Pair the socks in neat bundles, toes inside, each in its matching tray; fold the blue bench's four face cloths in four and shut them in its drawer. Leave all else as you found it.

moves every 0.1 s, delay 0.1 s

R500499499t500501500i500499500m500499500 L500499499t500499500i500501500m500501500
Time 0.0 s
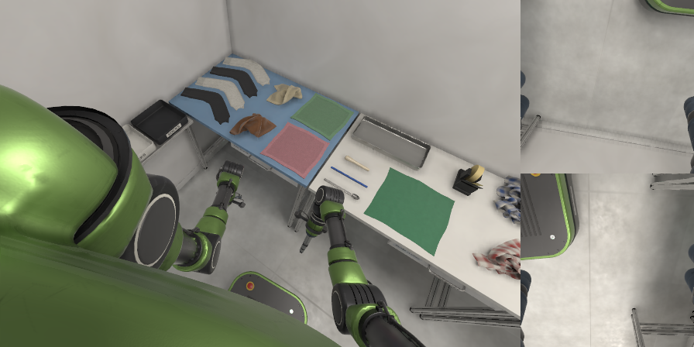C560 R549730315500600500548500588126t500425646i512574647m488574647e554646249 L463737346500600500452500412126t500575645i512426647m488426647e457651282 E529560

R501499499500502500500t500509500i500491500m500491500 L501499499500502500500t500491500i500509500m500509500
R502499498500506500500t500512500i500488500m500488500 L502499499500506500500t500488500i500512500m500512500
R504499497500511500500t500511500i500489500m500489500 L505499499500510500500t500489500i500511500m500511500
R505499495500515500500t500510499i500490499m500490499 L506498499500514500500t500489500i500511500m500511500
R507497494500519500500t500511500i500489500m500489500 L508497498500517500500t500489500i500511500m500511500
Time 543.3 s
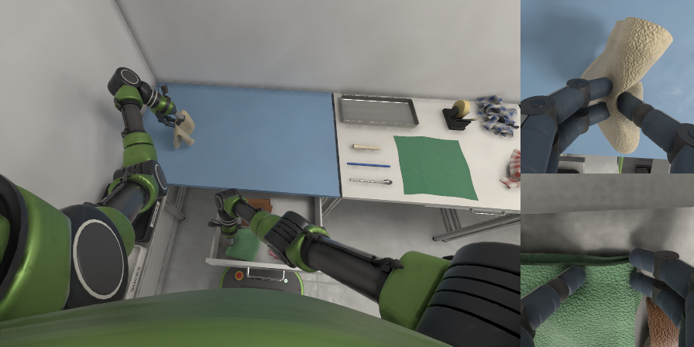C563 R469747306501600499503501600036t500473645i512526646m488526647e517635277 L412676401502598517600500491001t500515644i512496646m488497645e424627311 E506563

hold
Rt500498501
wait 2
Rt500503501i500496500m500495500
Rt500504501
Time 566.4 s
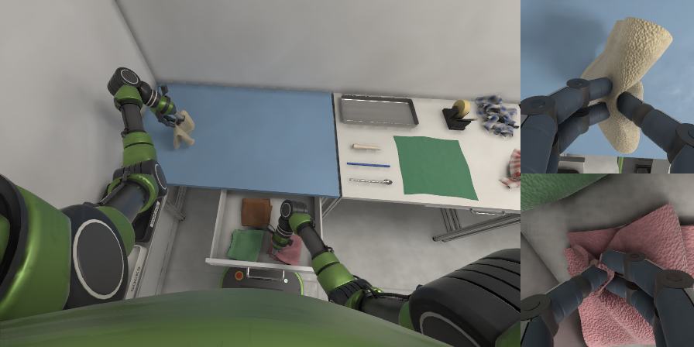C563 R516744291493599488547513587000t500492646i512504647m488505647e555651241 L412676401502598517600500491001t500515644i512496646m488497645e423627311 E506563

hold
hold
R501500500500500500500
hold
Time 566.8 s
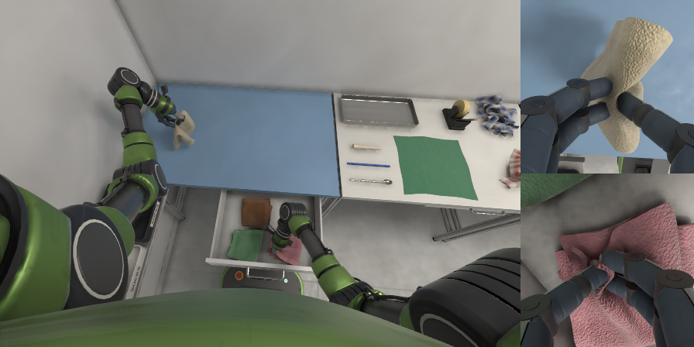C563 R517745292497600494548507587000t500492646i512504647m488505647e555651240 L412676401502598517600500491001t500515644i512496646m488497645e423627311 E506563

hold
hold
Rt500529482i500478487m500478487
R501501499t500510493i500497495m500496495
Rt500486499i500518499m500517499
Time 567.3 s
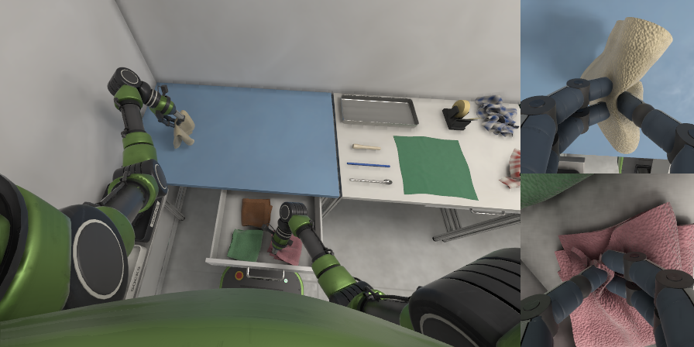C563 R517745293497600494548507588000t500492646i512504647m488505647e555651240 L412676401502598517600500491001t500515644i512496646m488497645e423627311 E506563

Rt500477500i500523500m500523500
Rt500474501i500527501m500526501
Rt500479500i500523500m500523500
Rt500493500i500517499m500517499
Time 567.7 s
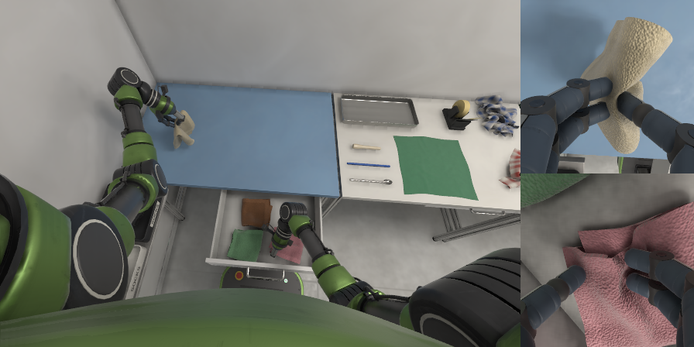C563 R517745293497600494548507587039t500470645i512526646m488526646e555651240 L412676401502598517600500491001t500515644i512496646m488497645e423627311 E506563

Rt500501500i500512499
Ri500507501
Ri500502501m500502500
R501500500t500502500i500499501m500499501
Ri500497501m500497501
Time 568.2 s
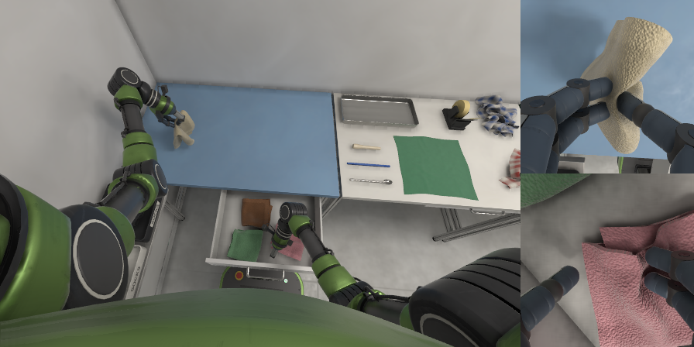C563 R517745292497600494548507587054t500468645i512539646m488538645e555651240 L412676401502598517600500491001t500515644i512496646m488497645e423627311 E506563

Ri500496501m500496501
R501500500i500495501m500495501
Ri500495501m500495501
R501500500i500495501m500495501
Ri500495500m500495500
R501499500i500496500
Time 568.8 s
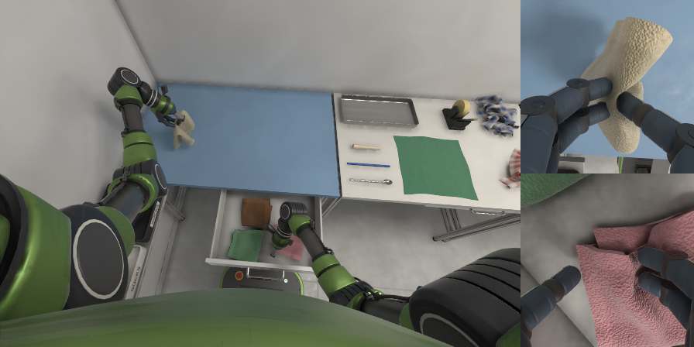C563 R517745293497600494548507587046t500469645i512532647m488532647e555651240 L412676401502598517600500491001t500515644i512496646m488497645e423627311 E506563

R501497500i500496500m500496500
R501495500
R500491502501500500500
R498485506503500499500i500500499
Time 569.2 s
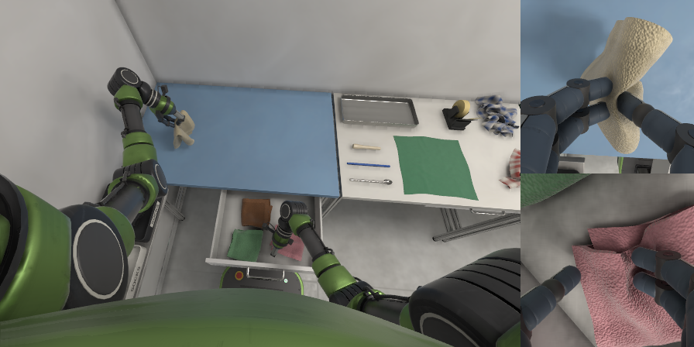C563 R517744293497600494548507587042t500469645i512528647m488529647e555651240 L412676401502598517600500491001t500515644i512496646m488497645e423627311 E506563

R497479511504500498500m500501500
R496474515505500497500i500502500
R497472518504502497500i500502500
R498473518503505498500
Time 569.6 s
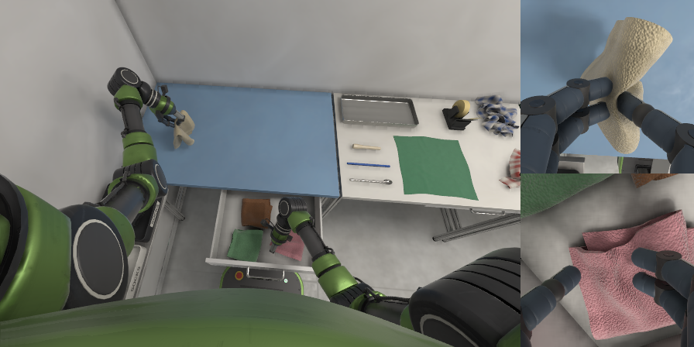C563 R516737297499600498548502588043t500469645i512529647m488529647e556651239 L412676401502598517600500491001t500515644i512496646m488497645e423627311 E506563

R500475519501508499500
R502477518501510500500
R502481515500508500500
R502488509500505500500
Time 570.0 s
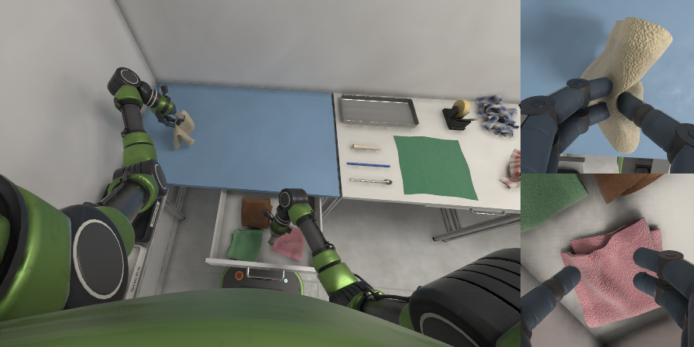C563 R516729304500600500556500583043t500469645i512530647m488529647e555651240 L412676401502598517600500491001t500515644i512496646m488497645e423627311 E506563

hold
hold
hold
hold
R507494502502503501500 L508499490
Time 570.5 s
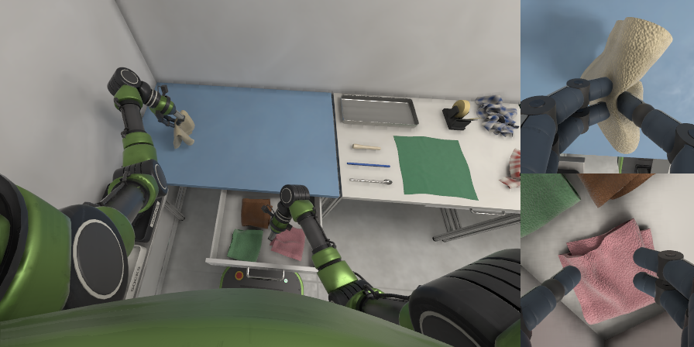C563 R517727305500600500558500581043t500469645i512530647m488529647e555651240 L412676401502598517600500491001t500515644i512496646m488497645e423627311 E506563

R515488505503507502500 L516499481
R524480509505512502500 L527499470501501500500
R531475511506515503500 L535499462
R537472513507517503500 L542499456501501500500
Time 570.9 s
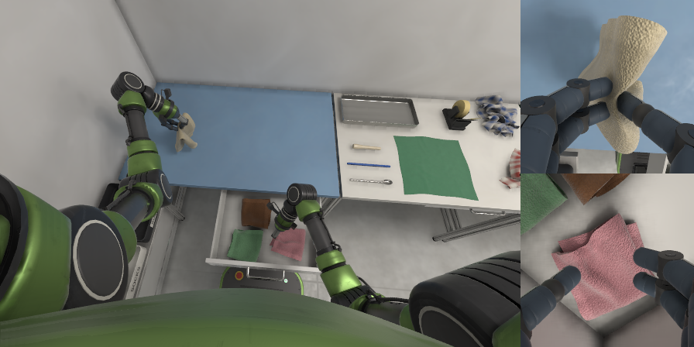C563 R521723307499600503565498576043t500469645i512530647m488529647e556651237 L417676395502598518600500490001t500515644i512496646m488497645e426632306 E506563

R541471513507519503500 L546499452501501500500
R543472513508520503500 L548499451
R543474510508520503500 L549500451501501500500
R543478507507520504500 L550500453
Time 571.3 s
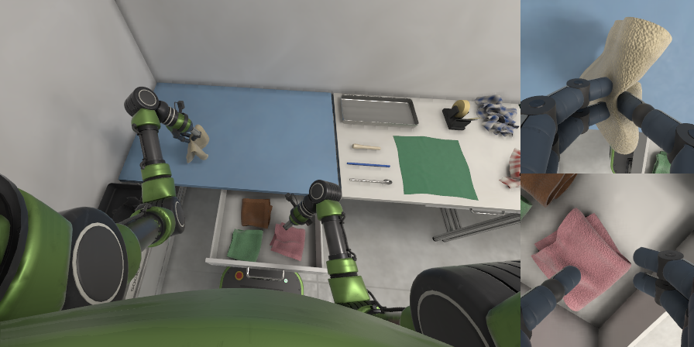C563 R534713313496599512579496561044t500469645i512530647m488529647e555650231 L432676380502598519599501489001t500515644i512496646m488497645e434642292 E506563

R543481504506520506500 L551500454
R544484503506520508500 L552499456500501500500
R544486502505519509500 L553500457501501500500
R544487501505519509500 L553500458
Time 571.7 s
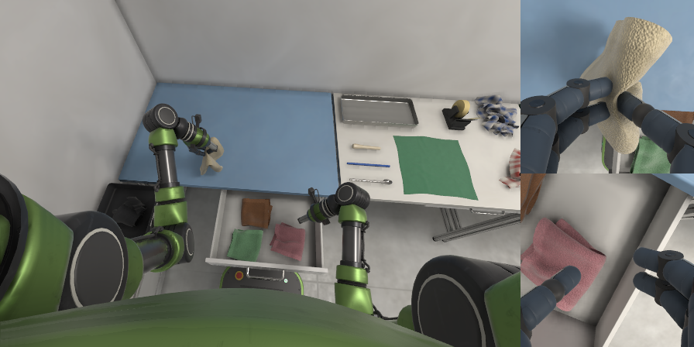C563 R548707315492598520591499541044t500469645i512530647m488529647e551649226 L448676365501598520599501488001t500515644i512496646m488497645e441648277 E506563

R544487500504519510500 L554500460501502499500
R544488499504519510500 L554500462
R544489499504519510500 L555500463500502497500
R544490499504518510500 L557501463500503496500
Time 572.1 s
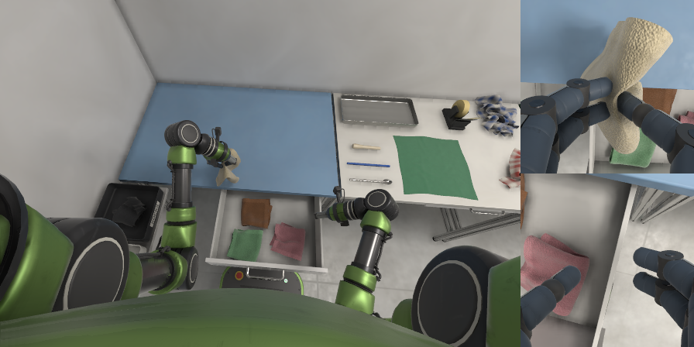C563 R562703315486595527597509521044t500469645i512530647m488529647e547649227 L466677353501598521599501487001t500515644i512496646m488497645e444650263 E506563

R545490499504519510500 L558502463500503496500
R545491498504519510500 L559502464501503496500
R545492497504519510500 L559503464501503496500
R545493497505519510500 L560503465501503496500
